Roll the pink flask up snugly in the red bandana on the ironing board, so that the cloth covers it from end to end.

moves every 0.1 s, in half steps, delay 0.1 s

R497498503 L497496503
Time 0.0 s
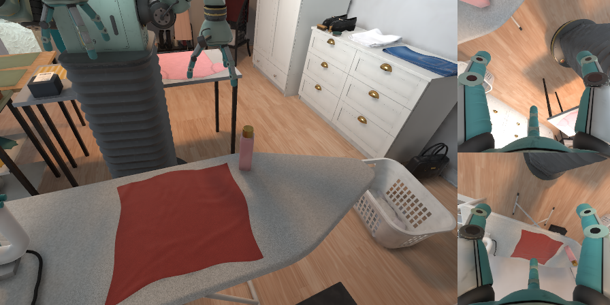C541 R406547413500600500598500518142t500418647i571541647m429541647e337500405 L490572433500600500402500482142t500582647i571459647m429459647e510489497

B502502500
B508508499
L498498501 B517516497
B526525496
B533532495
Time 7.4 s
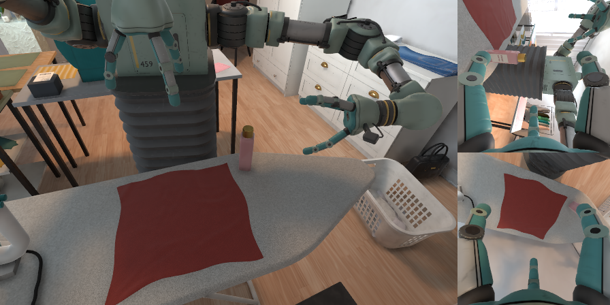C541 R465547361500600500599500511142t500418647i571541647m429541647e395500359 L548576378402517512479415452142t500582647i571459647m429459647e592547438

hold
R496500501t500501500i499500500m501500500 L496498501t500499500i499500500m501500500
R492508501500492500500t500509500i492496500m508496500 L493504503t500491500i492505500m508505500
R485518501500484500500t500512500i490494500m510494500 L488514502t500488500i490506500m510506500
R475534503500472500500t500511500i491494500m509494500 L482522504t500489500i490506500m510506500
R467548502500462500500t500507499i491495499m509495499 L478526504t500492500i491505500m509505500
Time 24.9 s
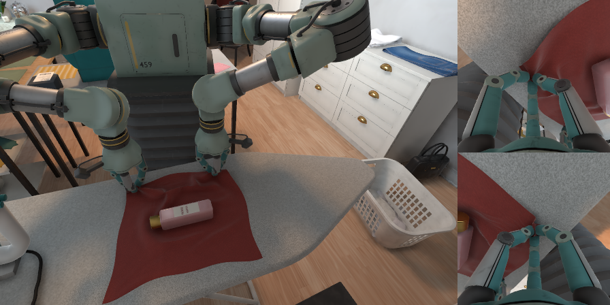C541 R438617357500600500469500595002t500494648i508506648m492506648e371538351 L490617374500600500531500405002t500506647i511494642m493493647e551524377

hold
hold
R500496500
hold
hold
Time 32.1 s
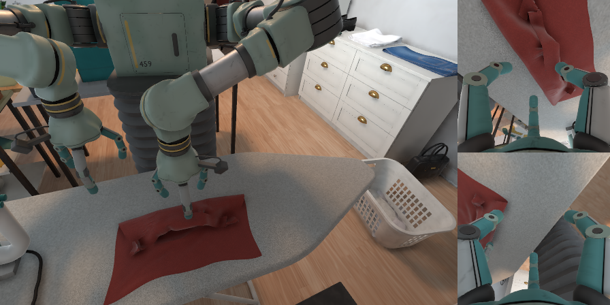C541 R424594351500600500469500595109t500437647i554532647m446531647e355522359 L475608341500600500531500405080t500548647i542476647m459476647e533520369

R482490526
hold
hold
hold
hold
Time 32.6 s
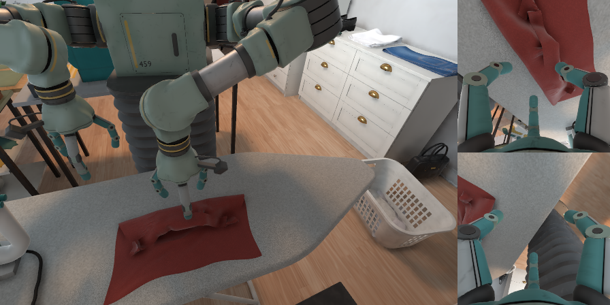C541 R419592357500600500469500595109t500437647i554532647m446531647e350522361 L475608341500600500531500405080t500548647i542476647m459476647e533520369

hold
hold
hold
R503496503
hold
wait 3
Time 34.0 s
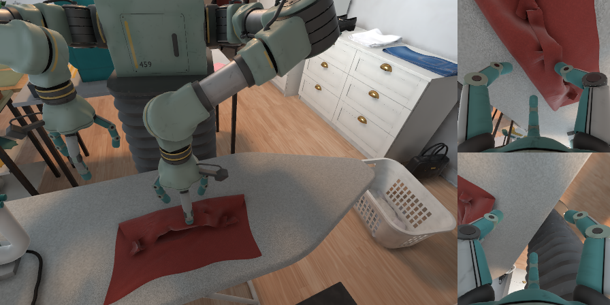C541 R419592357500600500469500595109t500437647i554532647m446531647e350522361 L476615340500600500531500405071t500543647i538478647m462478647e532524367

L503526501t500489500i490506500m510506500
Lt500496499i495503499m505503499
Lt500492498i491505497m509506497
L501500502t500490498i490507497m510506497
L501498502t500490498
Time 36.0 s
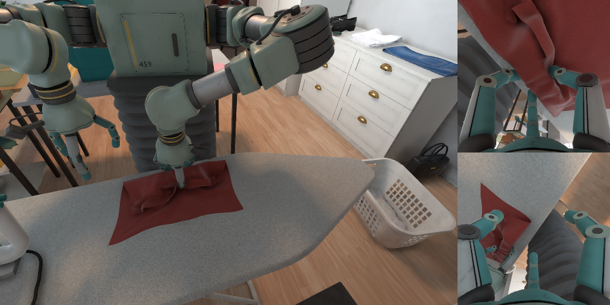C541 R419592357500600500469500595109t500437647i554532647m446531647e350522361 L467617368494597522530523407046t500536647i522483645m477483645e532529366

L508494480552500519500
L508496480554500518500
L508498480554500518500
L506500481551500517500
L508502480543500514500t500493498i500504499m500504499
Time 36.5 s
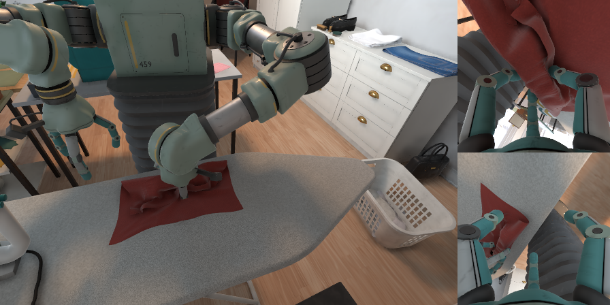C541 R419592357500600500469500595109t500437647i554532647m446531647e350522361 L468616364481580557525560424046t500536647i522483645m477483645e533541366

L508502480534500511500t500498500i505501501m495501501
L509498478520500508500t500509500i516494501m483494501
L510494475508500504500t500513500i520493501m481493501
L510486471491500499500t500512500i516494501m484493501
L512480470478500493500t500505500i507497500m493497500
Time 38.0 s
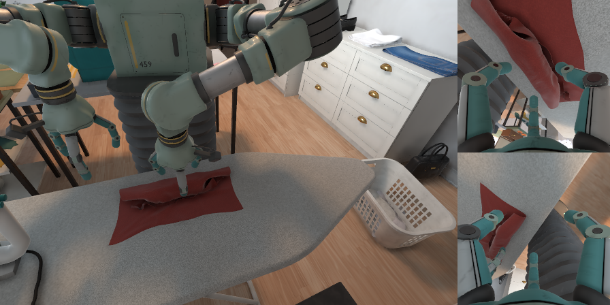C541 R419592357500600500469500595109t500437647i554532647m446531647e350522361 L470609359495598517531518407080t500548646i542475647m458476647e534524368

L493496522469500490500
hold
L500498506493500498500
hold
hold
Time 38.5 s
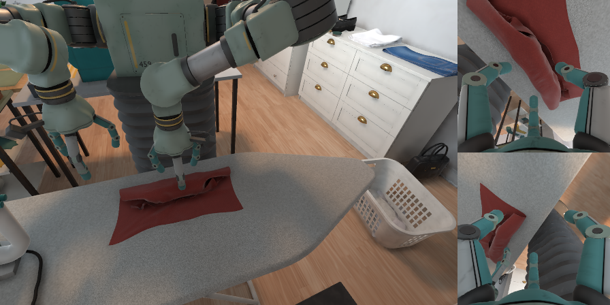C541 R419592357500600500469500595109t500437647i554532647m446531647e350522361 L469609362500600500531500405080t500548646i542475647m458476647e530517368

hold
L500506504
L500518504
L501534504
L501544502t500496500i496502500m504502500
L501544502t500488500i490506500m510506500
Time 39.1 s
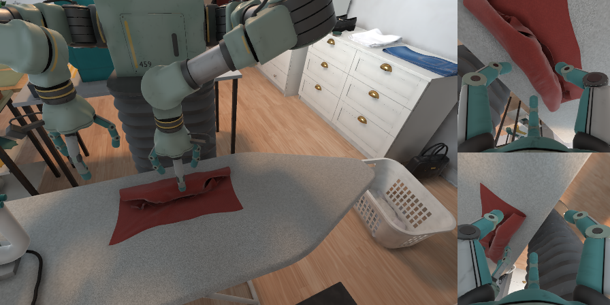C541 R419592357500600500469500595109t500437647i554532647m446531647e350522361 L469612362500600500531500405080t500548646i542476647m458476647e530521367

L501538502t500488500i490506500m510506500
L503524501t500489500i490506500m510506500
L502510499t500497499i496503499m504502499
Lt500494499i492505498m508505498
Lt500491498i490507497m511507497
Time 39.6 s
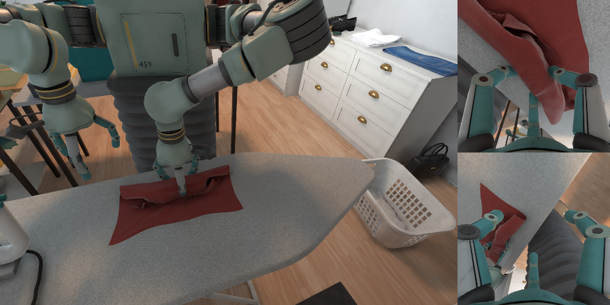C541 R419592357500600500469500595109t500437647i554532647m446531647e350522361 L469618362500600500531500405055t500535647i531481647m469481647e529524366

hold
L503498501503500501500i493506498
L505496496515500505500t500490498
L507492489531500510500i495507498m505507498
L508490482543500514500
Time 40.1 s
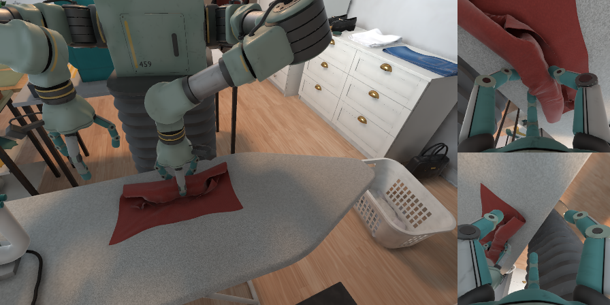C541 R419592357500600500469500595109t500437647i554532647m446531647e350522361 L469618361499600503531503405047t500535647i524482645m476482645e531525367

L508490480549500518500t500489497m505508498
L509492479552500519500
L508494480552500519500
L508496480553500517500
L508498480551500517500
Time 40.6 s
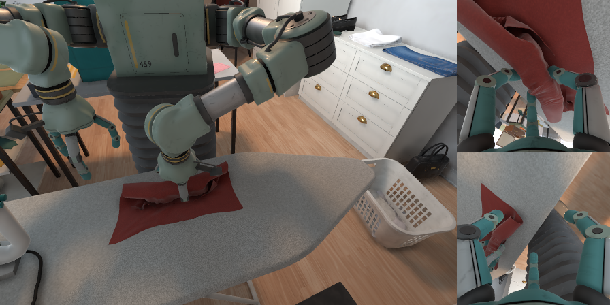C541 R419592357500600500469500595109t500437647i554532647m446531647e350522361 L470616358489593536529537412046t500535647i523482645m477482645e533534366

L508500480551500517500
L508502480551500517500m505506498
L509502479544500516500t500494498i500505499m501504499
L509502478535500513500t500499499i505502501m495501500
L508498476522500509500t500511500i516496502m484495501
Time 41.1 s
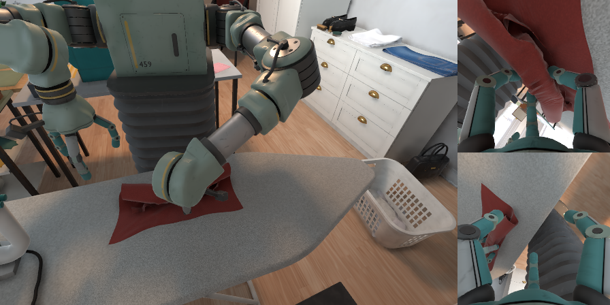C541 R419592357500600500469500595109t500437647i554532647m446531647e350522361 L471616355480576562524565428046t500534647i523482645m478481645e528542364

L509494473510500503500t500514500i520494501m480495501
L510486471493500498500t500513500i517494501m483495501
L510478471478500493500i507497500m493498500
L511470477466500489500i501499500
L507464489458500486500t500500501m501500500
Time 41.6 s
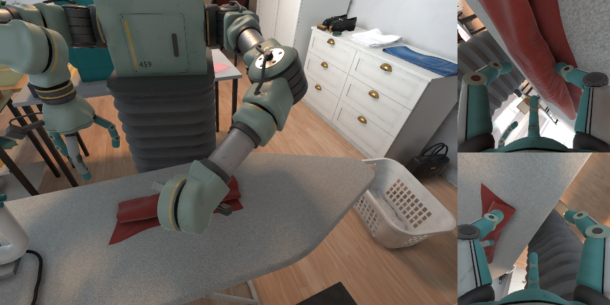C541 R419592357500600500469500595109t500437647i554532647m446531647e350521361 L473614348479574564523568430082t500549646i543476647m458476646e524541363

L504464500454500485500t500499500
L498468511449500485500
L494478519447500483500t500499500
L492484524447500483500
L490490529449500483500
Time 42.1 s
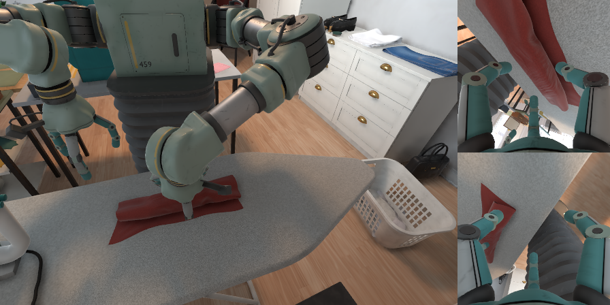C541 R419592357500600500469500595109t500437647i554532647m446531647e350522361 L474610347487590541528543414081t500548646i542476646m458476646e531530366

L490494531449500485500e503442514
L491496533451500484500
L490496531455500487500
L492496524467500491500
hold
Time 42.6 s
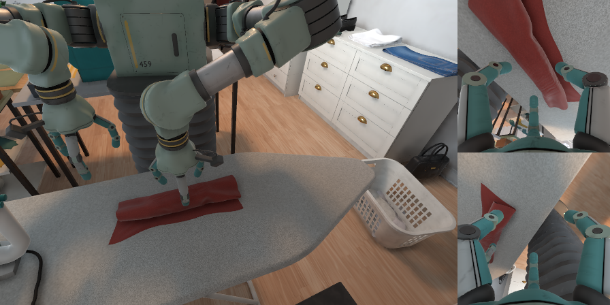C541 R419592357500600500469500595109t500437647i554532647m446531647e350521361 L472609352498600508530508405080t500548647i542476646m458476646e532519369

hold
hold
hold
hold
L503506501500496500500
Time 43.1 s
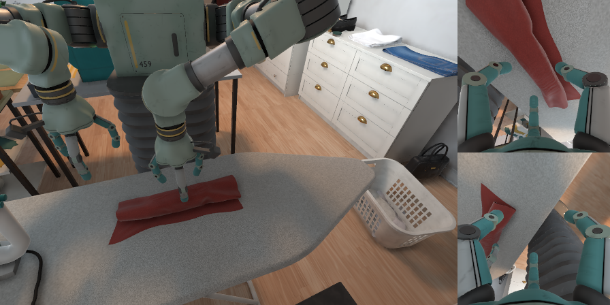C541 R419592357500600500469500595109t500437647i554532647m446531647e350522361 L471609353500600500531500405080t500548647i542476646m458476646e531516369

L503518501500494500500
L502534499
L502544499t500496500i496502500m504502500
L501544502t500488500i490506500m510506500
L501538502t500488500i490506500m510506500
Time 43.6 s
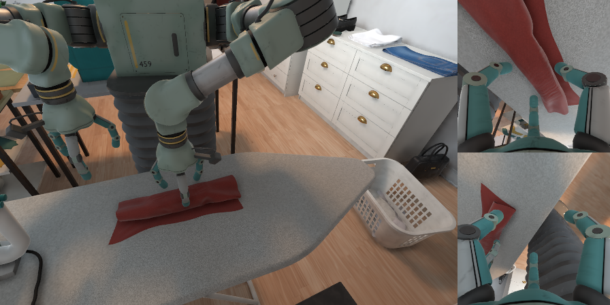C541 R419592357500600500469500595109t500437647i554532647m446531647e350522361 L472615352500600500533500406071t500543647i538478647m462478646e530521368

L501524502t500489500i490506500m510506500
L502512499t500497499i496502499m504502499
Lt500493498i492505498m508504498
Lt500490497i490507497m510506497
hold
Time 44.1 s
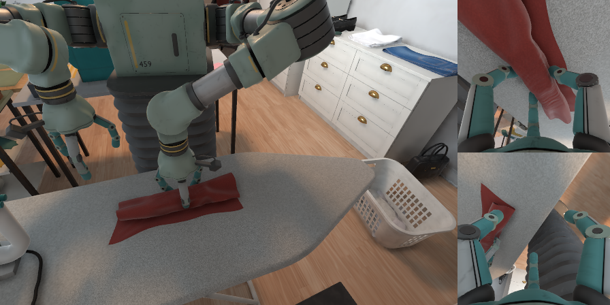C541 R419592357500600500469500595109t500437647i554532647m446531647e350521361 L472618352500600500533500406052t500535646i528482646m472482646e530523367

L503498501503500501500
L505494496517500504500t500490498
L507492489531500510500
L507490485544500516500
L508490482549500518500i496506499m504507499
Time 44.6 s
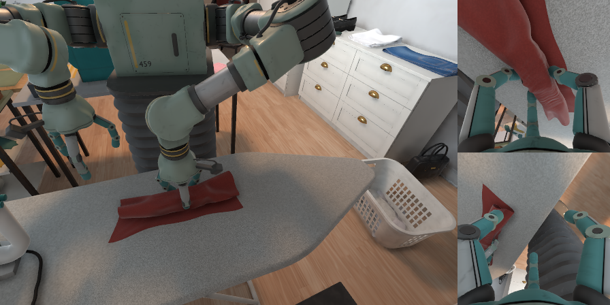C541 R419592357500600500469500595109t500437647i554532647m446531647e350522361 L472618351497599512533513406047t500535647i524482645m477482645e532526367

L508490480550502520500t500490498
L508492480552502519500t500489498
L508494480552502519500i496507498m504507498
L508496480552502519500m505507498
L508498480551502517500m504507498
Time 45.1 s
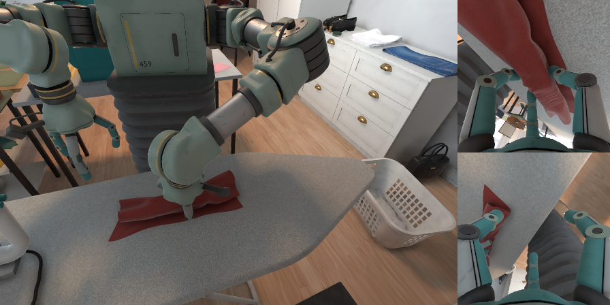C541 R419592357500600500469500595109t500437647i554532647m446531647e350521361 L474616347485588546529548417045t500535647i523482645m477482645e529535365

L508500480549502518500i497505499m503506499
L508502480542502514500t500493498i501503500m499503500
L507500478533502513500t500498499i505501501m495501501
L508496476520502508500t500509499i515495501m484496501
L509492473508500504500t500514500i519494501m480494501
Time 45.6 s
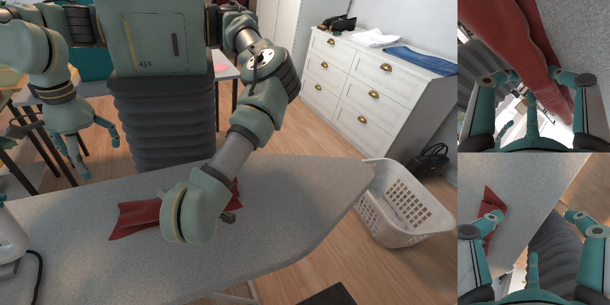C541 R419592357500600500469500595109t500437647i554532647m446531647e350521361 L475616344478571567522570433049t500535647i525481646m475481646e520544362

L511486472493500498500t500513500i517494500m483494500
L511482472481500494500t500507500i508497500m493497500
L510482481478500493500i502499500m499499500
Lt500500499
Lt500499500
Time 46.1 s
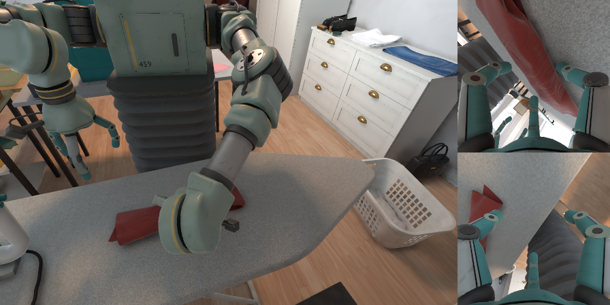C541 R419592357500600500469500595109t500437647i554532647m446531647e350521361 L476614338480575563523566429082t500550647i542476646m458476647e515544361

hold
hold
L501484502490500497500t500504500i504498500m496498500
L503468501481500494500t500513500i511494500m489493500
L503446507469500490500t500514500i512493500m488493500
L503432518461500487500t500509500
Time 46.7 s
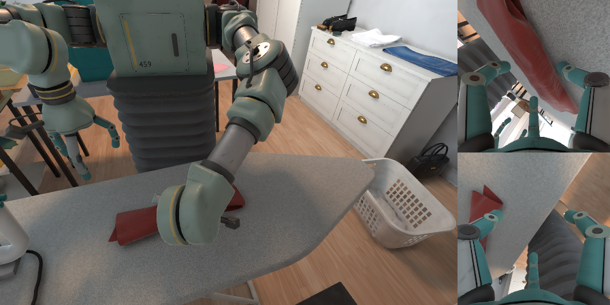C541 R419592356500600501469500595109t500437647i554532647m446531647e350521361 L477613337481579559524562425090t500554647i546474647m454474647e518540362

L500424540456500484500
L499422560454500485500
L498422575452500486500
L496424582452500486500
L498424586452500486500e540396556
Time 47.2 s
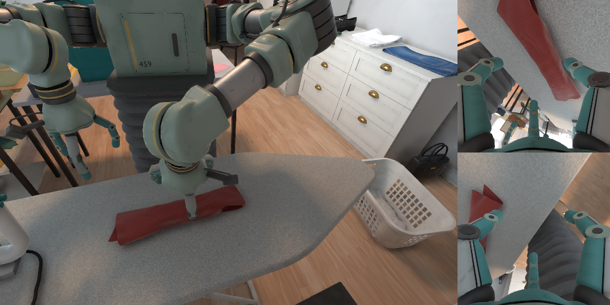C541 R419592357500600500469500595109t500437647i554532647m446531647e350521361 L477600343489594534529535411109t500563647i554469647m446469647e533521368

L497426584454500485500
L498436575461500487500
L498448563469500490500
L498466541481500494500
hold
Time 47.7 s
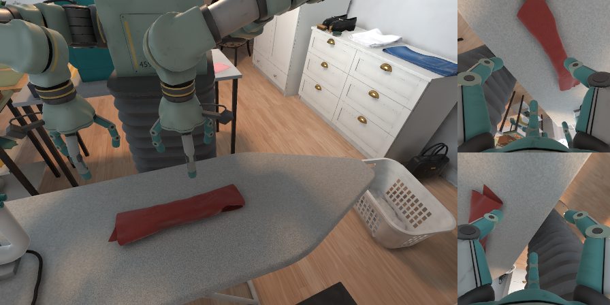C541 R419592357500600500469500595109t500437647i554532647m446531647e350522361 L477586357499600504531504405109t500563647i555469647m446469647e538502379

hold
L501498504
hold
hold
hold
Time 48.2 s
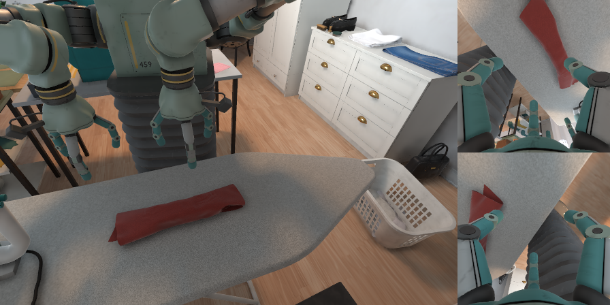C541 R419592356500600500469500595109t500437647i554532647m446531647e350522361 L477584359500600500531500405109t500563647i555469647m446469647e538499380

hold
hold
hold
hold
hold
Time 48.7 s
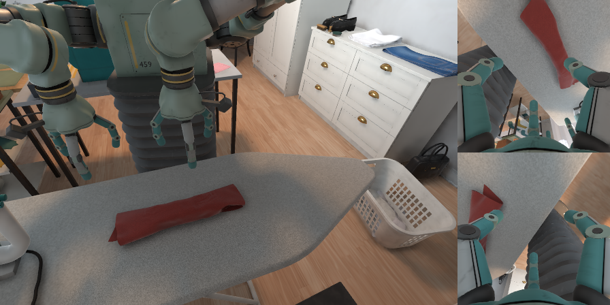C541 R419592357500600500469500595109t500437647i554532647m446531647e350522361 L477584360500600500531500405109t500563647i555469647m446469647e539499380

hold
hold
hold
hold
hold
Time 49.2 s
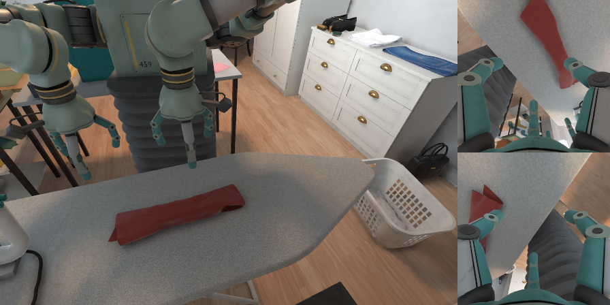C541 R419592357500600500469500595109t500437647i554532647m446531647e350522361 L477584360500600500531500405109t500563647i555469647m446469647e539499380

done
